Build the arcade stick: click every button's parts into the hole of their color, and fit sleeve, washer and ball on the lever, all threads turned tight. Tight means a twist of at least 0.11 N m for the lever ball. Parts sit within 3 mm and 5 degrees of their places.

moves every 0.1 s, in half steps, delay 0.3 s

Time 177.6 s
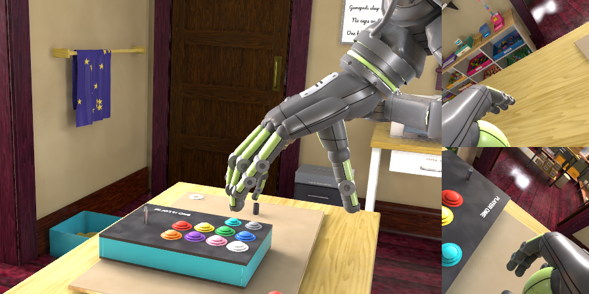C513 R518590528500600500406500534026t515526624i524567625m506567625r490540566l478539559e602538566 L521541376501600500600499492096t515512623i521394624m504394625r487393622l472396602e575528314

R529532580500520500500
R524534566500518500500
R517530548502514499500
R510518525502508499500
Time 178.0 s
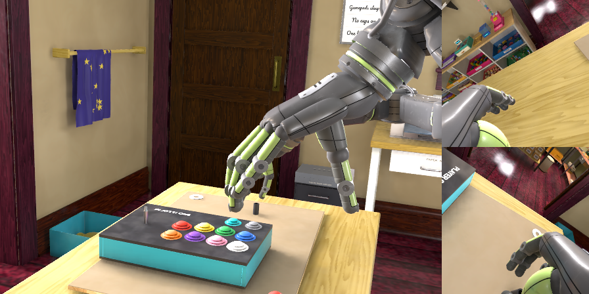C513 R525595546500600499413500548026t515526624i524567625m506567625r490540566l478539560e614539569 L521541376501600500600499492096t515512623i521394624m504394625r487393622l472396602e575528314

R504504507
hold
hold
hold
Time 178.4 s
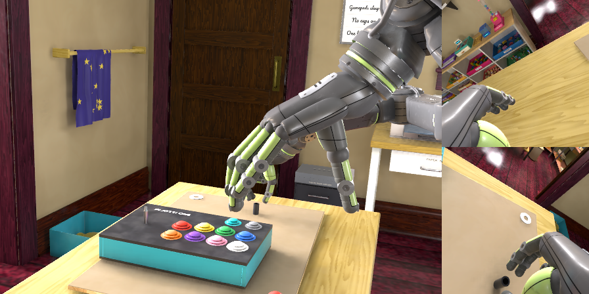C513 R528601555500600500417501556026t515526624i524567625m506567625r490540566l478539560e619539569 L521541376501600500600499492096t515512623i521394624m504394625r487393622l472396602e575528314

hold
R500496497
hold
R500498497
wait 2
R500512497t500505500i500495500m500495500
R499524496
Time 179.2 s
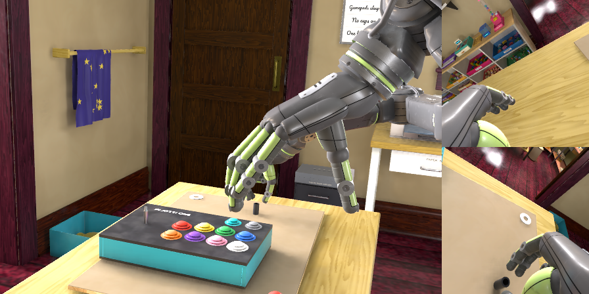C513 R527601555500600500417500556026t515526624i524567625m506567625r490540566l478539560e619539569 L521541376501600500600499492096t515512623i521394624m504394625r487393622l472396602e575528314

R500524497t500505500i500494500m500495500
R502514499t500504500i500494500m500495500
R503506500t500504500i500494500m500495500
Rt500504500i500494500m500495500
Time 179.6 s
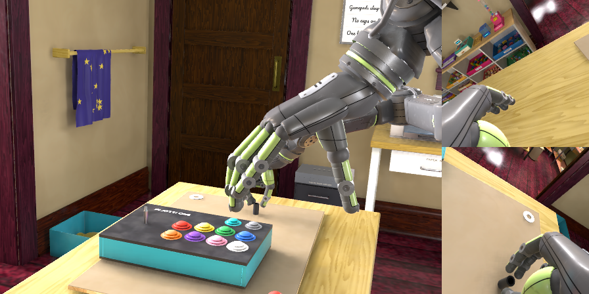C513 R527604554501600500417501556018t515530624i524563626m506563625r490540566l478539560e618540569 L521541376501600500600499492096t515512623i521394624m504394625r487393622l472396602e575528314

Rt500502500i500494500m500495500
R502494499t500503499i499498499m500499499
R502474499t501509497i499497498m500498498r500500498l501501499
R498452494t501515495i498495497m500496497r500500497l501501497
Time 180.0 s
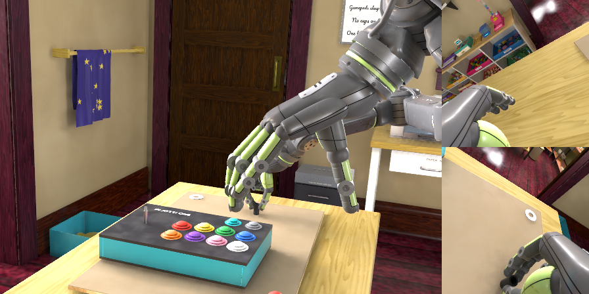C513 R527606554500600500417500556009t515533625i524557626m506558626r490540566l478539560e618540569 L521541376501600500600499492096t515512623i521394624m504394625r487393622l472396602e575528314

R477440475501496502500t501515495i498493497m499494497r500500497
R453438453501490502500m499493497r500500497l501500497e448488494 Le500502500
R438442440500488500500t501513496r500500497
R432448437500488500500r500500497l500500498
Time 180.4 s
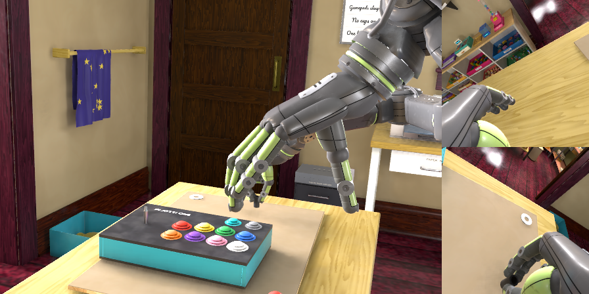C513 R526599554500600500417500556007t515535624i524556625m507557625r490540564l479540557e618539569 L521541376501600500600499492096t515512623i521394624m504394625r487393622l472396602e575528314

R432458434500488500500r500500497l500500498
R432462434500488500500
R430464434500488500500r500501497l500501498
R428468432500488500500
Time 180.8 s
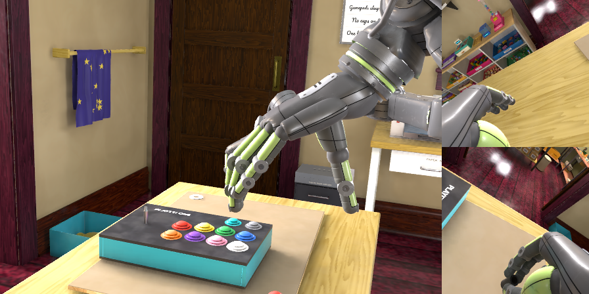C513 R513588541500600500412500548006t516535624i523556625m506557625r490540560l479540555e605537567 L520541376501600500600499492096t515512623i521394624m504394625r487393622l472396602e575528314

R427472431500488503500e418488454
R427478431500490503500t500513496r500501499l500501499e422488450
R427482431501490502500e426486445
R427484431501488502500
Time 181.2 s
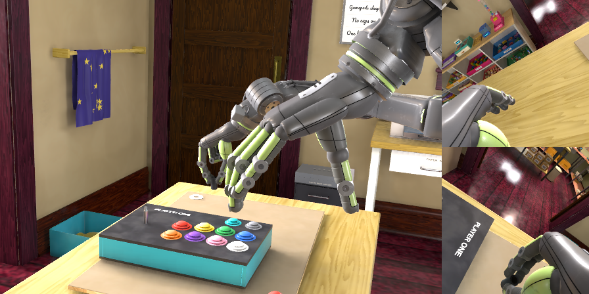C513 R497581527500600500408500540006t516535624i523556625m506557625r490541557l479541552e587536560 L520541376501600500600499492096t515512623i521394624m504394625r487393622l472396602e575528314

R427488431498488501500r499501499
R428494432498488501500
R435502437501490502500
R444506445501490502500
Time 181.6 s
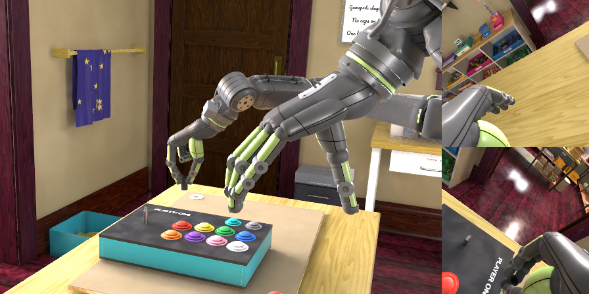C513 R481578512500600500405500533006t515535624i523556625m506557625r490542557l478541552e571533548 L520541376501600500600499492096t515512623i521394624m504394625r487393622l472396602e575528314

R460508461
R472508476498496501500
R488504489
hold
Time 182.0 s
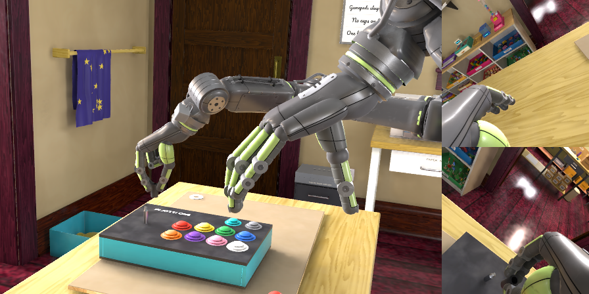C513 R467579499500600500403500525006t515535624i523556625m506557625r490542556l478542551e559533534 L520541376501600500600499492096t515512623i521394624m504394625r487393622l472396602e575528314

hold
hold
hold
hold
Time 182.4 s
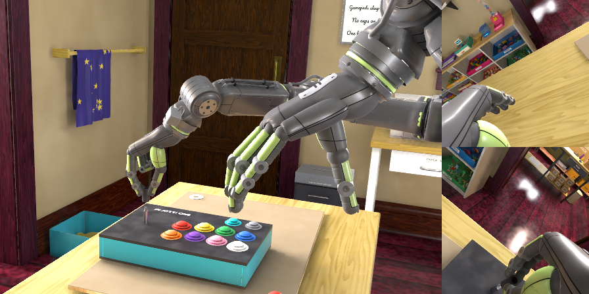C513 R465580496500600500403500524006t515535624i523556625m506557625r490542556l478542551e556534529 L520541376501600500600499492096t515512623i521394624m504394625r487393622l472396602e575528314

R503498503
R504500505
hold
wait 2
R500504500
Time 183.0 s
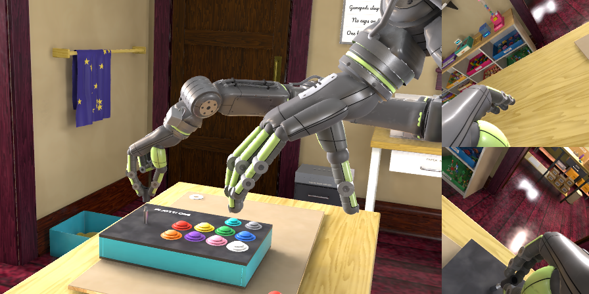C513 R465581497500600500403500524006t515535624i523556625m506557625r490542556l478542551e556535530 L520541376501600500600499492096t515512623i521394624m504394625r487393622l472396602e575528314

R500510500
R500518500t499513496m500494498r500501500l500500499
R501524502
R501530502
R501534502e499510498
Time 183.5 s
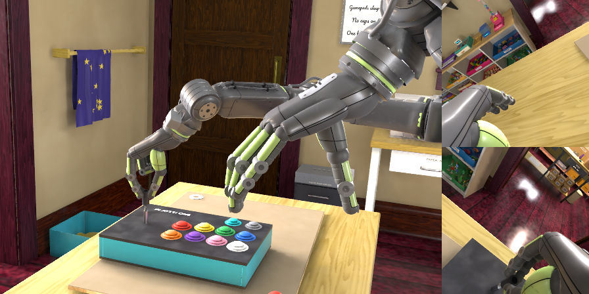C513 R464582497500600500403500524006t515535624i523556625m506557625r490542556l478542551e556535529 L520541376501600500600499492096t515512623i521394624m504394625r487393622l472396602e575528314

R501532502
R501524502
R501514502
hold
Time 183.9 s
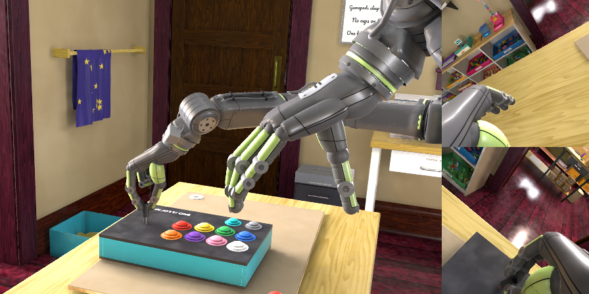C513 R464590497500600500403500524006t514535624i523556625m506557625r490543556l478541551e556538529 L520541376501600500600499492096t515512623i521394624m504394625r487393622l472396602e575528314

hold
hold
Rt501507498i500497499m500497499
Rt500499500i500499500m500499500
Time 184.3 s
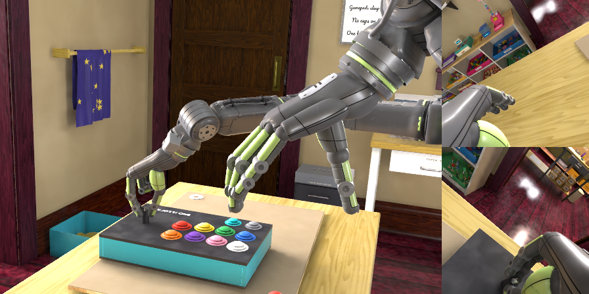C513 R464592496500600500403500524006t514535624i523555625m506557625r490543556l478541551e556539529 L520541376501600500600499492096t515512623i521394624m504394625r487393622l472396602e575528314

R501496502t500498500i500502500m500502500
R501494502t500496500i500504500m500504500
R503486500t500494500i500509500m500508500r500499502l500499501
R503482500t501495500r500500504l501498505
Rt501498500r500499504l501499504
Rr500499503l501498504
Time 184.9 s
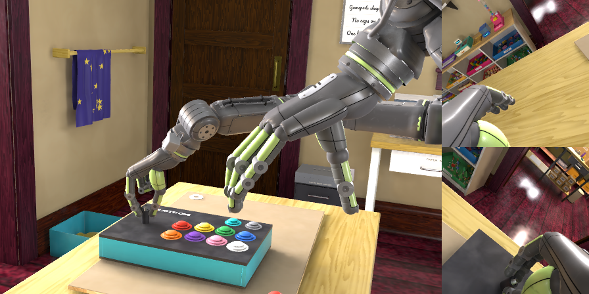C513 R464592497500600500403500524012t514531625i524558625m506559625r490543556l478541551e556539529 L520541376501600500600499492096t515512623i521394624m504394625r487393622l472396602e575528314

Rt500501500r500497504l501499504
Rr500498504
Rr500500501l500500501
Rt500496501i500506502m500496497
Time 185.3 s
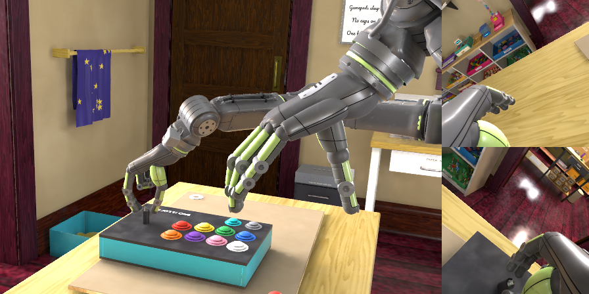C513 R464590497500600500403500524023t515527625i524565625m506565626r490542561l478539555e556538529 L520541376501600500600499492096t515512623i521394624m504394625r487393622l472396602e575528314

Rt500484502i498519503m499485485r500501500
Rt500471501i497531501m499479468r500500501l501500501
Rt501467498i494531497m501484458r500500502
Rt501476496i494520495r500500502l500500501
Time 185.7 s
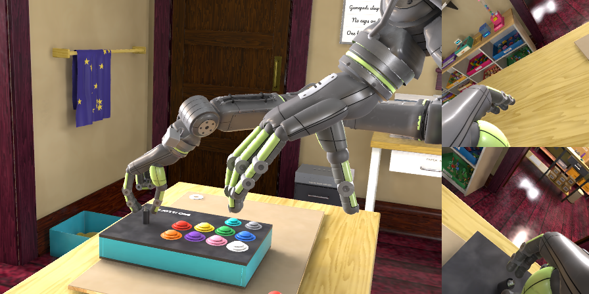C513 R464590497500600500403500524023t514527625i524567626m506564625r490541563l478539558e556538529 L520541376501600500600499492096t515512623i521394624m504394625r487393622l472396602e575528314

Ri495509497l500501501
Rm500500495
Rm500501496
R505496509t500505501i500494501
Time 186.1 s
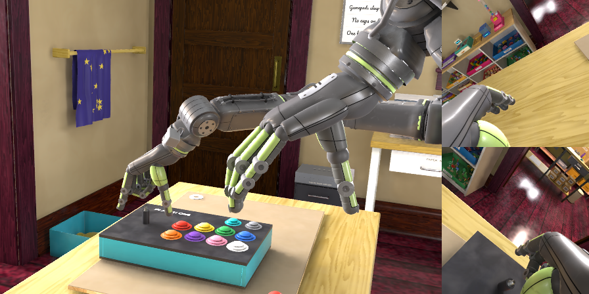C513 R464590496500600500403500524064t515492624i518601625m506542581r490541565l479538559e556538529 L520541376501600500600499492096t515512623i521394624m504394625r487393622l472396602e575528314

R515498547500506500500t500511502i500489502
R526500588500510500500t500514501i500485499
R531502609500512500500t499512497i499487493
R532502611498512501500t500510492i500487485e546500558
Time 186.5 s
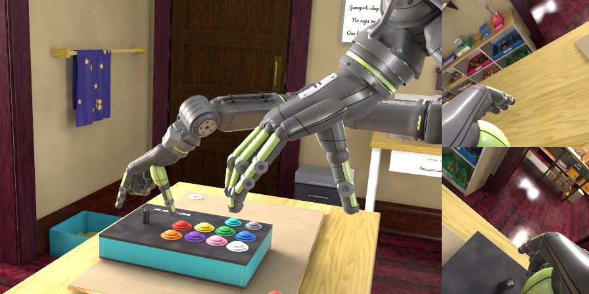C513 R464590497500600500403500524069t516489623i515604624m506543575r490541566l479539559e556538530 L520541376501600500600499492096t515512623i521394624m504394625r487393622l472396602e575528314

R532506608500512500500t500511485i501490485e542496551
R531506607500512500500t500509486i500497493
R531508604500512500500t500504491i500499496
R531508607500512500500t500501499i500499500
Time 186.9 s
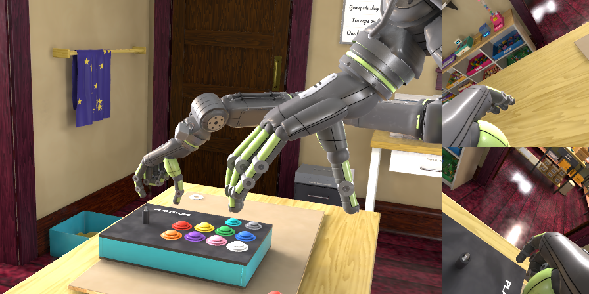C513 R470591518500600500405500532042t515507621i515583617m506543574r490541566l479539559e565539542 L521541376501600500600499492096t515512623i521394624m504394625r487393622l472396602e575528314

R531514607500512500500t500503501i501495499m500500498r500500499l500500499
R531516607500514500500t500501500i500499500m500500499r500499500l500499500
R530518605500514500500t500504498i500497498m500500499r500500499l500500499e531504521
R530522602500512500500t500500498i500502499m500500501r500500501l500500501e528502518
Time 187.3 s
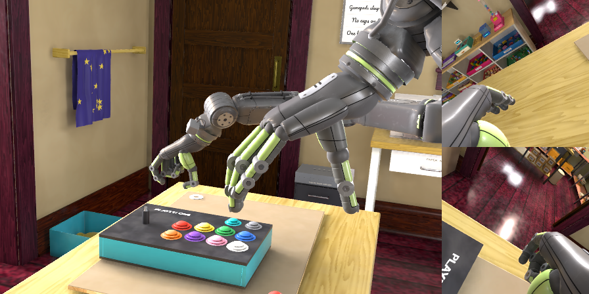C513 R476593540500600500408500540031t516515608i516578608m506543574r490541566l479539559e574540551 L520541376501600500600499492096t515512623i521394624m504394625r487393622l472396602e575528314

R530526602501512502500r500500501
R529532598501512502500
R523530582500510500500t500499500l501500500
R518528560500508500500
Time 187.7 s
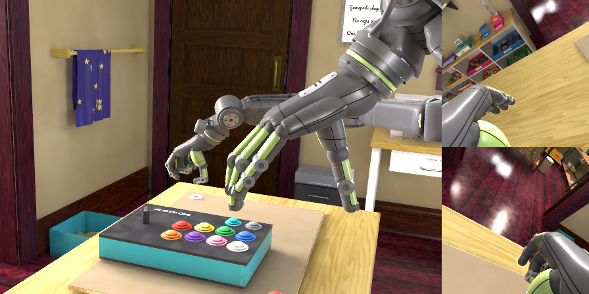C513 R482597563500600500413500549026t516518608i516575607m506543573r490541565l478539559e581541556 L520541376501600500600499492096t515512623i521394624m504394625r487393622l472396602e575528314

R510516531
hold
R502496499
hold
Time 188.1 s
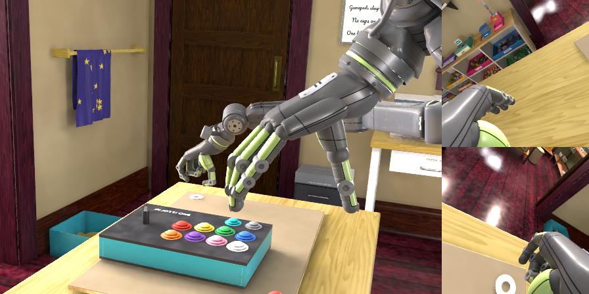C513 R487604581500600499417500555029t516516607i516577607m506543574r490540566l479539560e584544557 L521541376501600500600499492096t515512623i521394624m504394625r487393622l472396602e575528314

hold
hold
R500496497
hold
hold
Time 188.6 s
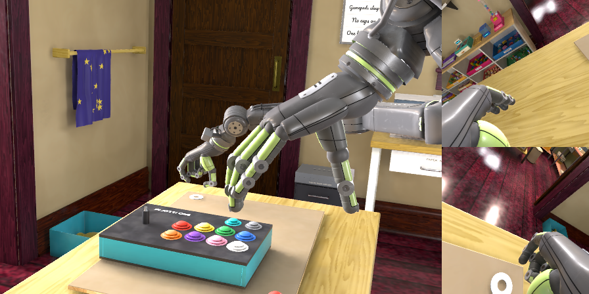C513 R488605583500600500417500556029t516516607i516578607m506543574r490540566l479539560e584545558 L520541376501600500600499492096t515512623i521394624m504394625r487393622l472396602e575528314

R503496497
hold
hold
R503520500
R506542501
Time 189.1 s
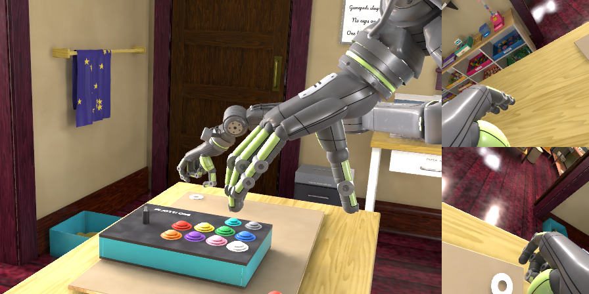C513 R488605582500600500417500555029t516516607i516577607m506543574r490540566l479539560e584545558 L520541376501600500600499492096t515512623i521394624m504394625r487393622l472396602e575528314

R506542501
R503526500
R502516499
R502510499500502500500
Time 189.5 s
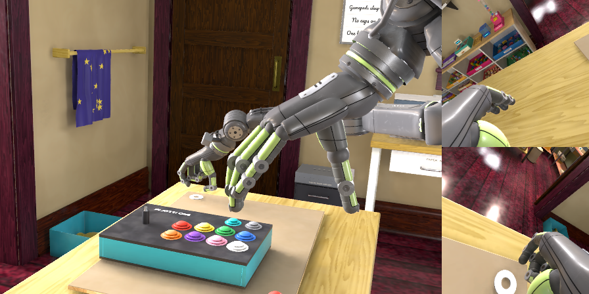C513 R488609582500600500417500555029t516516607i516578607m506543574r490540566l479539560e583547557 L521541376501600500600499492096t515512623i521394624m504394625r487393622l472396602e575528314

R502504499
hold
hold
Rt501506499i500495500
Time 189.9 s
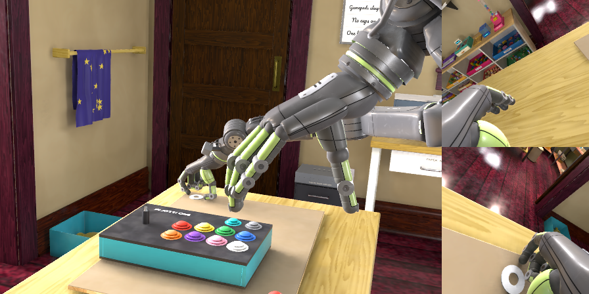C513 R488614583500600500417500556029t516516607i516578607m506543574r490540566l479539560e583549556 L521541376501600500600499492096t515512623i521394624m504394625r487393622l472396602e575528314

hold
Ri500495501
Ri500495501
Rt500501500
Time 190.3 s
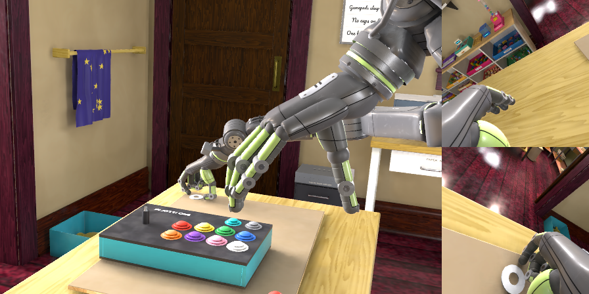C513 R488614583500600500417500556025t516519607i516575607m506543574r490540566l479539560e583549556 L521541376501600500600499492096t515512623i521394624m504394625r487393622l472396602e575528314

Ri500495500
Rt500496500i501495500
Ri500498500
Rt500502500r500500499l500500499
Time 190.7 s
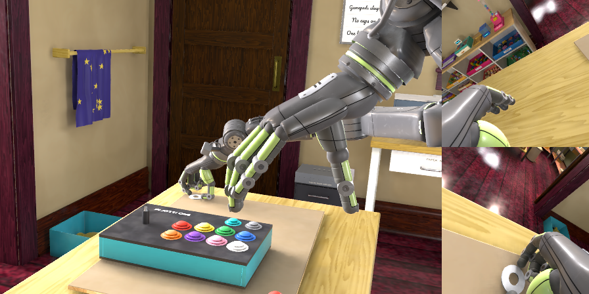C513 R488614583500600500417500556019t516523606i517571608m506543574r490540566l479539560e583549556 L520541376501600500600499492096t515512623i521394624m504394625r487393622l472396602e575528314

Rt500506499i500497499m500500497r500500497l500500497
hold
Rt500505499m500500497r500500497l501500497
Rt500504499m500500497r500500497
